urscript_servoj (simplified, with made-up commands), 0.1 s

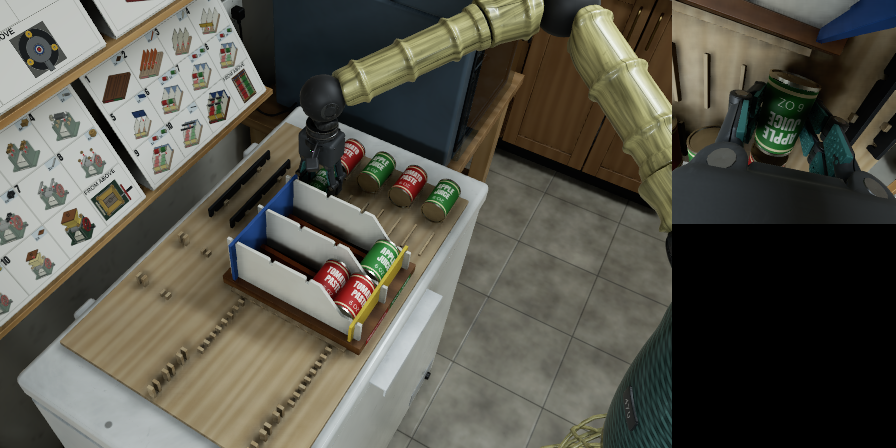R joints 126 61 41 98 -75 -72 -39, 732 -483 896, 0 -1 -100, 92 -39 0, 53. Torso joints 577. Camera 600 485 1884, 6 -66 -75, -99 -14 4
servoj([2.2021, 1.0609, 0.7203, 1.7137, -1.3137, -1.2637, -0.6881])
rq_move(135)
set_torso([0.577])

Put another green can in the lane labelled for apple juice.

servoj([2.2181, 1.0610, 0.7207, 1.7147, -1.3064, -1.2771, -0.6895])
rq_move(157)
